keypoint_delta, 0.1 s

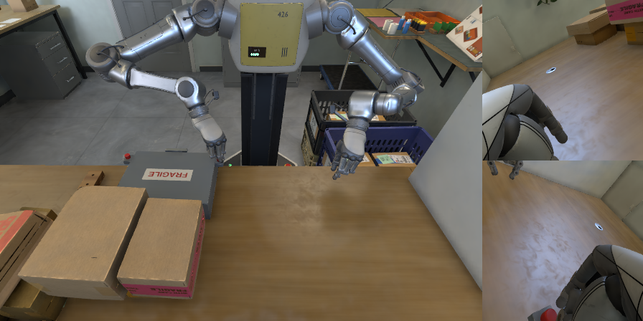R -84 570 622, 2 100 -1, 57 -2 -82, 0, tips 23 48 87, 16 68 138, 6 47 80, -10 44 71. L 303 590 561, -23 96 -12, 15 16 98, 16, tips 15 -28 134, 16 -73 136, 7 -47 80, -11 -43 72. Base. Camera 682, -1 69 72, 100 1 0

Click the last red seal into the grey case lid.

R500502501500499499500499499t499500500i501494500m500500500r500500500 L500499501501501503499500495t500500500i500500500m500500500r500500499 B500500500
